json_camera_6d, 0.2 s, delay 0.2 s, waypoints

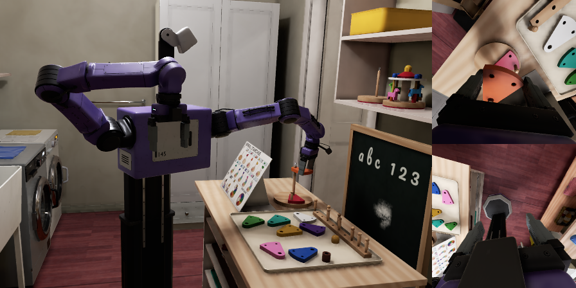R -139 3 1162, -3 98 21, -81 10 -58, 94. L 446 134 1956, -16 94 30, -63 14 -77, 82. Base. Camera 1505, 3 -98 -21
{"right": {"position": [-0.139, 0.003, 1.162], "rotation": [0.589, 0.184, -0.787, -0.807, 0.096, -0.582], "gripper": 0.094}, "left": {"position": [0.446, 0.134, 1.956], "rotation": [0.763, 0.309, -0.568, -0.626, 0.135, -0.768], "gripper": 0.082}, "base": [0.000, 0.000, 0.000]}

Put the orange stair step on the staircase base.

{"right": {"position": [-0.139, 0.003, 1.162], "rotation": [0.589, 0.185, -0.787, -0.807, 0.096, -0.582], "gripper": 0.094}, "left": {"position": [0.446, 0.168, 1.964], "rotation": [0.768, 0.307, -0.563, -0.621, 0.139, -0.772], "gripper": 0.072}, "base": [0.000, 0.000, 0.000]}
